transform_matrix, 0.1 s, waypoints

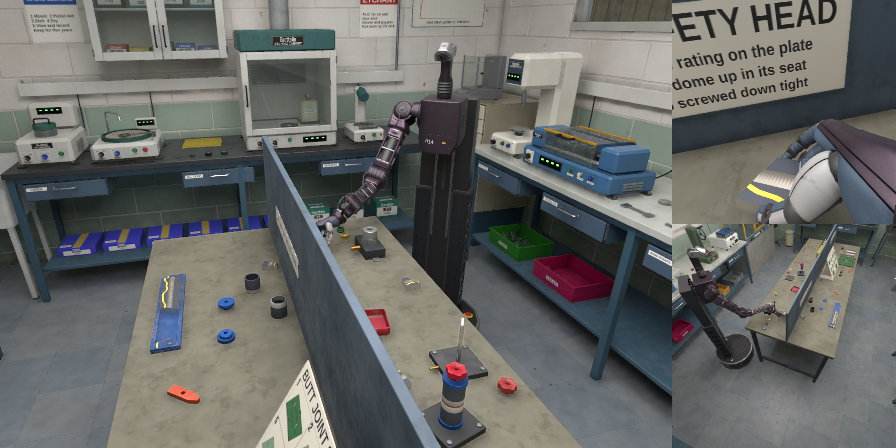R 668 -276 48, 72 16 -68, 22 -98 0, 32, tips 12 8 105, 13 69 105, 5 37 54, -8 33 49, -18 33 44. Base. Camera 2047 501 812, -82 -42 -40, -45 89 -1
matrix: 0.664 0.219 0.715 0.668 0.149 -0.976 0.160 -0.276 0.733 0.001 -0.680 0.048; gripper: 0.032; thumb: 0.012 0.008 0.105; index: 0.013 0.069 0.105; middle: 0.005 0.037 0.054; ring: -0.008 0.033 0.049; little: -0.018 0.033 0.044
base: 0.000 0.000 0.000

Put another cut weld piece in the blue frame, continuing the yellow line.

matrix: 0.639 0.344 0.688 0.641 0.234 -0.939 0.253 -0.260 0.733 -0.001 -0.681 0.076; gripper: 0.017; thumb: 0.014 0.029 0.102; index: 0.015 0.048 0.101; middle: 0.005 0.038 0.053; ring: -0.008 0.034 0.047; little: -0.018 0.034 0.044
base: 0.000 0.000 0.001
